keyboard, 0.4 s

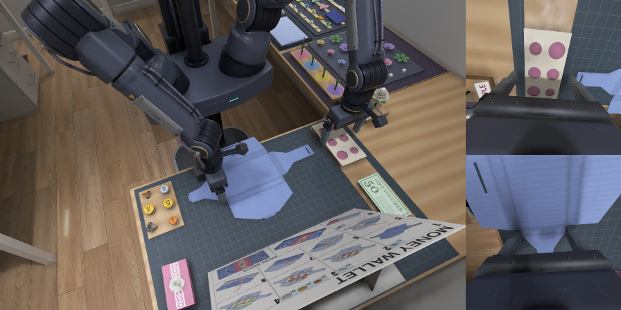R -94 681 359, 0 100 0, 38 0 -92, 90. L 286 649 505, 0 100 0, -93 0 -38, 106. Base. Camera 694, -5 82 56, 100 7 0

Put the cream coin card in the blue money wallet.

R> r6 z10 L> f2
